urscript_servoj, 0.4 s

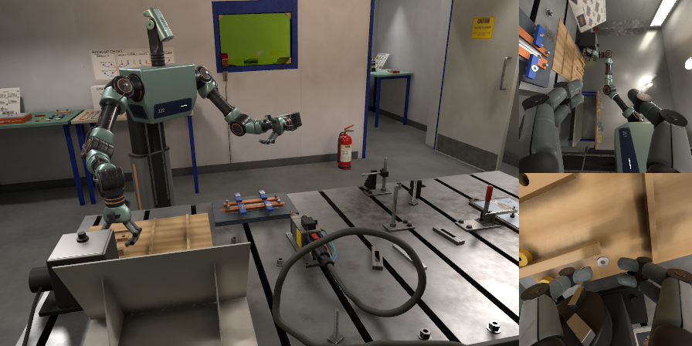R joints 26 43 60 37 -91 -54, 498 -587 60, 2 -2 -100, 83 55 0, 31, tips 0 -25 130, 12 23 131, -12 23 131. L joints 30 19 74 107 -99 100, 546 143 295, -6 -100 -4, -7 -4 100, 64, tips 0 41 146, 12 -40 147, -12 -40 147. Torso joints 774. Base. Camera 1572 -1182 707, -58 74 -34, 79 61 -4
servoj([0.4554, 0.7451, 1.0424, 0.6396, -1.5911, -0.9366]) # right
rq_move(192) # right
set_thumb([0.000, -0.025, 0.130]) # right
set_index([0.012, 0.023, 0.131]) # right
set_middle([-0.012, 0.023, 0.131]) # right
servoj([0.5213, 0.3254, 1.2913, 1.8614, -1.7301, 1.7497]) # left
rq_move(125) # left
set_thumb([0.000, 0.041, 0.146]) # left
set_index([0.012, -0.040, 0.147]) # left
set_middle([-0.012, -0.040, 0.147]) # left
set_torso([0.774])
set_base([0.000, 0.000, 0.0000])

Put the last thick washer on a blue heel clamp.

servoj([0.4866, 0.7246, 0.9425, 0.6075, -1.5256, -0.9946]) # right
rq_move(191) # right
set_middle([-0.012, 0.024, 0.131]) # right
servoj([0.5219, 0.3250, 1.2900, 1.8607, -1.7303, 1.7495]) # left
rq_move(126) # left
set_thumb([0.000, 0.041, 0.145]) # left
set_base([0.000, 0.000, -0.0002])
